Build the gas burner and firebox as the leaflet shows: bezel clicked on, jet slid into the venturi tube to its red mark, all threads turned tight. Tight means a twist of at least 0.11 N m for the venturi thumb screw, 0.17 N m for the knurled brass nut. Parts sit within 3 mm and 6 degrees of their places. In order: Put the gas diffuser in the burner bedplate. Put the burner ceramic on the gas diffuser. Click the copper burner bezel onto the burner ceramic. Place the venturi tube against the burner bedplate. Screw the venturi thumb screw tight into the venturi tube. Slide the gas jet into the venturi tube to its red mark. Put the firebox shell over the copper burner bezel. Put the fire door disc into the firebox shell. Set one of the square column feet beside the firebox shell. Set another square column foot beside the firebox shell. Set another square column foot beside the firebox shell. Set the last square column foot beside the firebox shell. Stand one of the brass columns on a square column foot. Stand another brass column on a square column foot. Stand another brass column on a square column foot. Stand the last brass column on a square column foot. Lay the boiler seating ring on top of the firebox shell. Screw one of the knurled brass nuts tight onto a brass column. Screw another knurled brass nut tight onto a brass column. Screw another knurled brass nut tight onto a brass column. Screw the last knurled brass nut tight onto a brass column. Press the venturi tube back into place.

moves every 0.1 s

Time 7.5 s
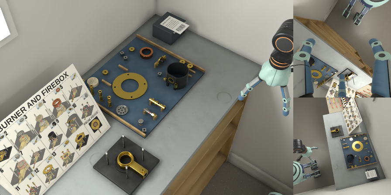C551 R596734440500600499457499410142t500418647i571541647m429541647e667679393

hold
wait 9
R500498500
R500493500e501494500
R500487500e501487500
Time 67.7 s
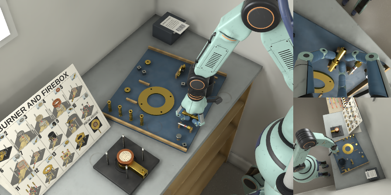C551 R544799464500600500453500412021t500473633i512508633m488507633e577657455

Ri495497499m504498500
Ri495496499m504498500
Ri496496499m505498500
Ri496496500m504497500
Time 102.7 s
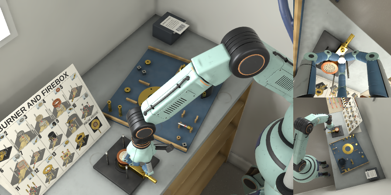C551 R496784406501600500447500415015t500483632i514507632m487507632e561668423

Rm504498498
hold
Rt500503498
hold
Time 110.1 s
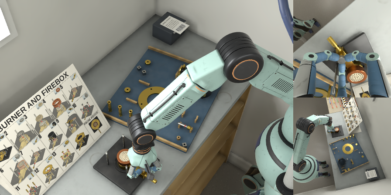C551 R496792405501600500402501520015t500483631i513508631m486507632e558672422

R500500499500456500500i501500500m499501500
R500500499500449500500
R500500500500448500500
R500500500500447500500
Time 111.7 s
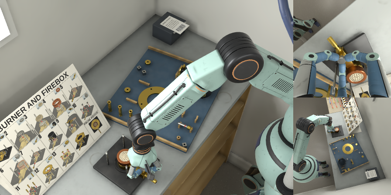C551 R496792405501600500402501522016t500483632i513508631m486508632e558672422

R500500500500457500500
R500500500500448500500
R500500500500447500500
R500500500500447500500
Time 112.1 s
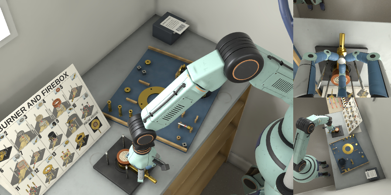C551 R496792405501600500414500450019t500482632i514509631m485509632e558672422

R500500500500450500500i502500501m499500501
R500500500500471500500t500504499i498498499m503498499
R500500500500497500500t500507497i493495496m507496496
R500500500500523500500t500508495i490494493m510494493
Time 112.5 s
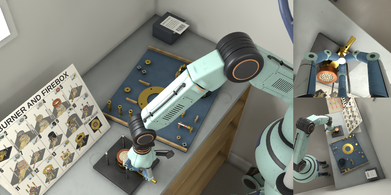C551 R496792405501600499443500418016t500483632i513508631m486508632e558672423

R500500500500543500500i491495494
R500500500500551500500t500507496
R500499500500552500500m508495495
R500499500500553500500i492495495
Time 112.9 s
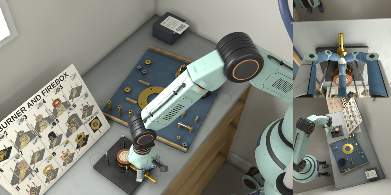C551 R496792405500600500403500476015t500484632i513508631m487508631e558672422

R500499499500550500500t500505497i494496496m506496496
R500500499500530500500t500502499i498499499m502498499
R500500499500504500500t500499500i501501500m499500500
R500500500500477500500t500499500
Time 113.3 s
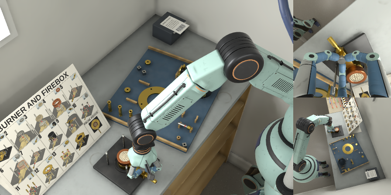C551 R496792405500600500402501520017t500483632i513508631m486509632e558672422

R500500500500457500500
R500500500500449500500
R500500500500447500500
R500500500500447500500
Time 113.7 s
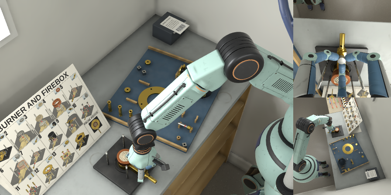C551 R496792405500600500413500450018t500482632i514509631m485508632e558672423

R500500500500450500500i502500501m500501500
R500500500500470500500t500503498i498498499m504498498
R500500500501496500500t500506497i493495496m507496496
R500500500501523500500t500508496i490494494m510494494
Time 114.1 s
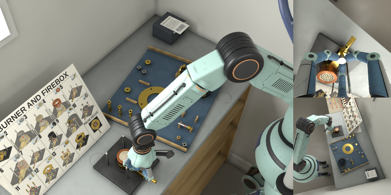C551 R496792405501600500443500418016t500483632i514508631m486508631e558672422

R500500500500543500500
R500500500499552500500
R500499500500553500500
R500499500500554500500
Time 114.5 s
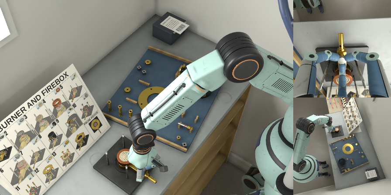C551 R496792405501600500403501477015t500484632i513507631m487508631e558672422

R500500499500550500500m508494494
R500500499500531500500
R500500499500510500500
hold
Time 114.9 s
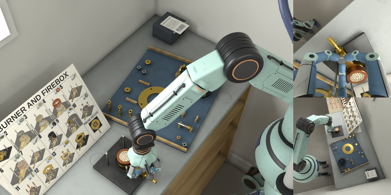C551 R496792405501600500403501524015t500484632i513507631m487508631e558672422

hold
R500500499500498500500t500503498i496498497m504497497
R500500499500492500500t500501500i499500500m501500500
R500500499500474500500t500498500i501501500m499501500
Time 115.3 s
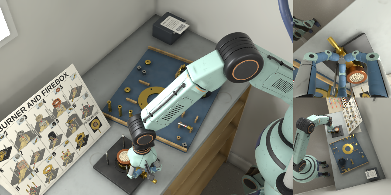C551 R496792405501600500402501520016t500483632i513508631m486508632e558672422

R500500500500457500500
R500500500500449500500
R500500500500447500500
R500500500500447500500
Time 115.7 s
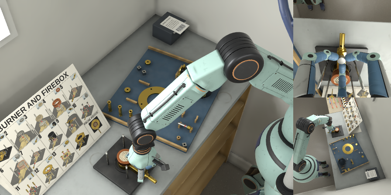C551 R496792405501600500409500459019t500482632i514509631m485509632e558672422

R500500500500449500500t500501500i501500501m499500500
R500500500500470500500t500504499i497498499m503498499
R500500500500496500500t500507497i493496496m507495496
R500500500500523500500t500507496i492495495m508495495
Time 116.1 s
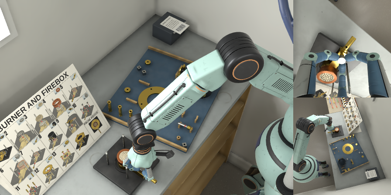C551 R496792405501600499443500418016t500483632i513508631m487508631e558672422

R500500500500543500500t500505497i495496496m505497496
R500500500500551500500i494496496
R500500500500553500500t500505497m506496496
R500499500500553500500t500506496i492495495m507495495
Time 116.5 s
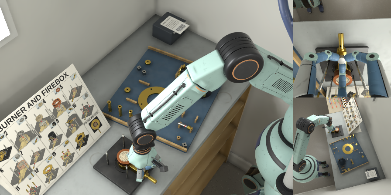C551 R496792405501600500406500466015t500484632i513508631m487508631e558672422

R500499500500550500500t500505497i494496496m506496496
R500500499500530500500t500502499i498499499m502499499
R500500499500504500500t500499500i501500500m499501500
R500500499500477500500
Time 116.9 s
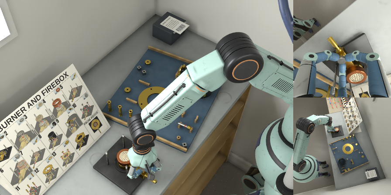C551 R496792405501600500402501520017t500483632i513508631m486509631e558672422

R500500500500457500500t500499500i501500500
R500500500500448500500
R500500500500448500500
R500500500500447500500
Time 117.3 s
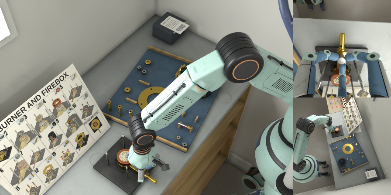C551 R496792405501600500413500450019t500482632i514508632m485509631e558672422

R500500500500450500500i501500501m499500501
R500500500500470500500t500503499i497498499m502498499
R500500500500496500500t500506497i493496496m506495496
R500500500500523500500t500507496i492495494m508495495
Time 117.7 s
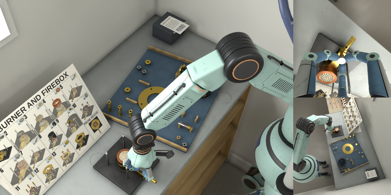C551 R496792405501600499443500418016t500483632i513508632m486508631e558672423

R499500500500543500500i493496495
R500499500500551500500t500507497i492495495
R500499500500553500500t500508496i491495494m508495495
R500499500500553500500
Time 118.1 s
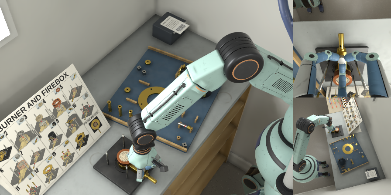C551 R496792405501600500403500475015t500484632i513507631m487508631e558672422

R500500500500551500500t500506497i493496496m506496496
R500500500500530500500t500502499i498498499m502498499
R500500499500503500500t500499500i501500500m499500500
R500500499500477500500t500498500m499501500
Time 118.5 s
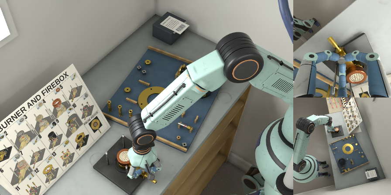C551 R496792405501600500402501520017t500483632i513508632m486509631e558672422

R500500500500457500500
R500500500500449500500
R500500500500447500500
R500500500500447500500t500501499
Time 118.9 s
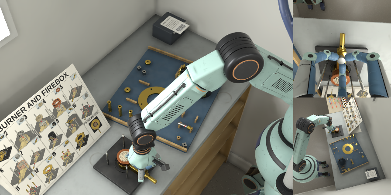C551 R496792405501600500414500449019t500481632i514508632m485510631e558672422

R500500500500451500500t500501500i501500501m499499501
R500500500500471500500t500504499i497498499m502497499
R500500500500497500500t500506497i493496495m507495496
R500500500500523500500t500507496i491495494m508495495
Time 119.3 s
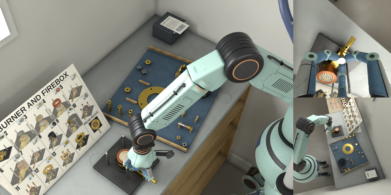C551 R496792405501600499443500418016t500483632i513508632m486508631e558672422

R499500500500543500500t500505497i494496496m505497497
R500500500500552500500
R500499500500553500500t500506497i493496496m506496496
R500499500500554500500t500507496i491496495m507495495
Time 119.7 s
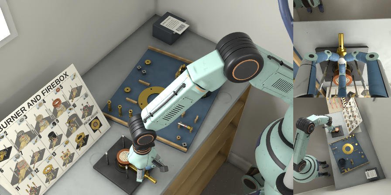C551 R496792405500600500403500476015t500483632i513507631m487508631e558672422

R500500500500551500500i491496494
R500500500500531500500
R500499500500511500500m508495494
hold
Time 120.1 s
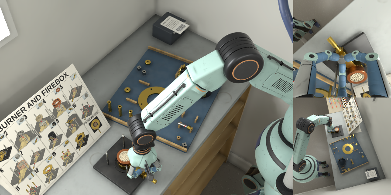C551 R496792405501600500403501524015t500484632i512507631m487508631e558672422

hold
hold
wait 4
R500499499500498500500t500503498i496497497m504497497
R500499499500493500500t500501500i499500500m501500500
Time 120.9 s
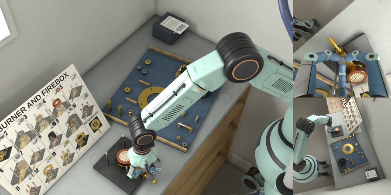C551 R496792405501600500402501522016t500483632i512507631m486508631e558672422

R500499500500475500500t500498500i501501500m499501500
R500499500500457500500
R500500500500450500500
R500500500500448500500
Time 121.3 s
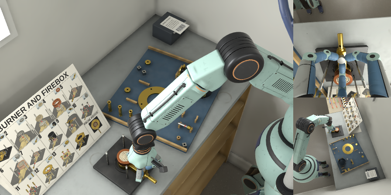C551 R496792405500600500409500459019t500481632i513509632m485509631e558672422

R500500500500446500500
R500500500500449500500i501500501m499500501
R500500500501471500500t500504499i497497499m503498499
R500500500501497500500t500507497i493495495m507496496
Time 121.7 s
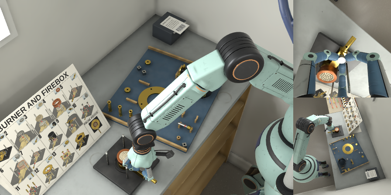C551 R496792405500600500445500417017t500482632i513508632m486508631e558672422

R500500500500523500500i491494494m508495495
R500500500500543500500t500505497i494496496m505497497
R500500500500551500500i494496496
R500500500500552500500t500506497i493496495m505496496
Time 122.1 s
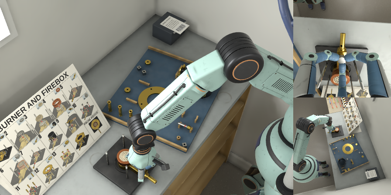C551 R496792405501600500406501467015t500483632i513508631m487508631e558672422

R500500500500553500500t500506496i492495494m506495495
R500500499500550500500t500505497i493496495m505496496
R500500499499529500500t500502499i498498499m502499499
R500499499500504500500t500499500i501500500m500501500
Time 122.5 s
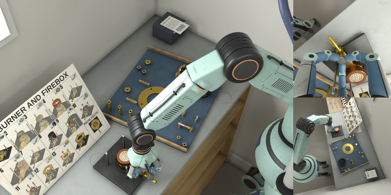C551 R496792405501600500402501521016t500483632i512508632m486508631e558672422

R500500499500477500500i502500500m500501500
R500500499500456500500t500499500
R500500500500449500500
R500500500500447500500
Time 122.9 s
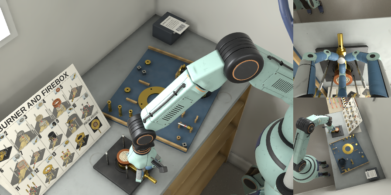C551 R496792405501600500409501459019t500481632i514508631m486509631e558672422

R500500500500446500500m501499499
R500500500500449500500i501500501m499500501
R500500500500471500500t500504499i497498499m503497499
R500500500500496500500t500507497i493496496m507495496
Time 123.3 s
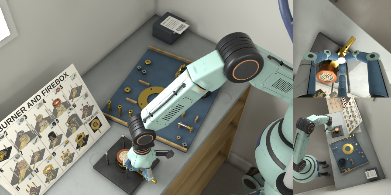C551 R496792405501600500445500417017t500482632i513508632m486508631e558672422

R500500500500523500500t500508496i490494494m509494494
R500500500500543500500i491495494
R500500500500551500500t500508496i491495494m508495495
R500500500500553500500
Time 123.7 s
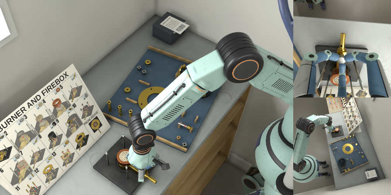C551 R496792405501600500410500456015t500483632i512507631m487508631e558672422

R500500500500554500500
R500500500500550500500t500506497i493496496m507496496
R500500499500529500500t500502499i498498499m502498499
R500500499500504500500t500499500i501500500m499500500
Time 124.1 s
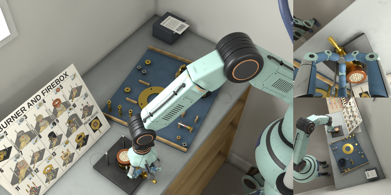C551 R496792405501600500402501522016t500483632i513508632m487509632e558672422

R500500499500477500500t500498500m499500500
R500500500500456500500
R500500500500449500500
R500500500500448500500m501500499
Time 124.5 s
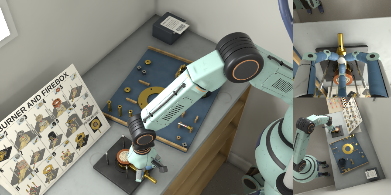C551 R496792405501600500409501459019t500481632i514508632m485509632e558672422

R500500500500446500500
R500500500500450500500t500501500i501500501m499500501
R500500500500470500500t500504498i497498498m503498498
R500500500500496500500t500507496i492495495m507496496
